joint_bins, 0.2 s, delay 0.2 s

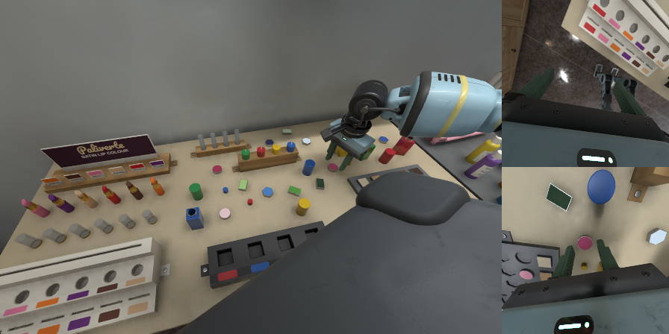R joints 113 89 -95 115 -96 78 -66, 390 -475 816, 1 0 -100, 100 5 1, 42. L joints 26 101 19 135 -72 92 -132, 335 369 978, 0 0 -100, 0 -100 0, 110. Torso joints 363. Base. Head -32 50. Camera 195 -41 1260, 55 -34 -77, -53 -85 0

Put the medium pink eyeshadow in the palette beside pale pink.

126 127 127 127 127 125 128 98 128 128 128 128 128 128 128 255 128 128 128 128 128 128
